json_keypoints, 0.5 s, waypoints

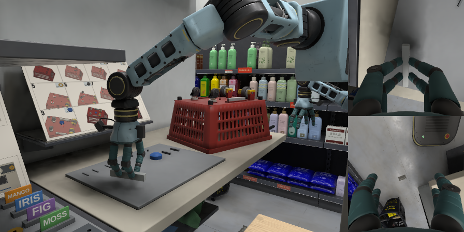R 333 -301 47, 0 0 -100, 0 100 0, 112, tips 19 -66 131, 19 66 131, -19 66 131, -19 -66 131. L 200 674 52, 0 0 -100, 62 -78 0, 7, tips 18 11 130, 19 -13 131, -19 -13 131, -19 11 131. Base. Camera -402 902 303, 84 -52 -17, -52 -85 0
{"right": {"points": [333.6, -300.4, 166.9, 333.3, -366.5, 46.9, 333.3, -234.8, 46.8], "thumb": [18.6, -65.9, 131.2], "index": [18.6, 65.7, 131.2], "middle": [-18.6, 65.7, 131.2], "ring": [-18.6, -65.7, 131.2]}, "left": {"points": [199.9, 673.5, 172.3, 208.8, 663.2, 52.3, 191.7, 684.6, 52.3], "thumb": [18.4, 10.9, 130.3], "index": [18.6, -12.7, 130.6], "middle": [-18.6, -12.5, 130.7], "ring": [-18.6, 11.1, 130.8]}, "base": [0.0, 0.0, 0.000]}

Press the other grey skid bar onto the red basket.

{"right": {"points": [333.6, -300.9, 166.8, 333.3, -366.8, 46.8, 333.3, -235.1, 46.7]}, "left": {"points": [309.6, 518.0, 260.3, 316.0, 510.7, 140.2, 300.1, 522.8, 140.3], "thumb": [18.4, -9.0, 120.3], "index": [18.6, 17.2, 112.6], "middle": [-18.6, 17.3, 112.8], "ring": [-18.6, -18.7, 111.9]}, "base": [0.0, -0.1, 0.000]}
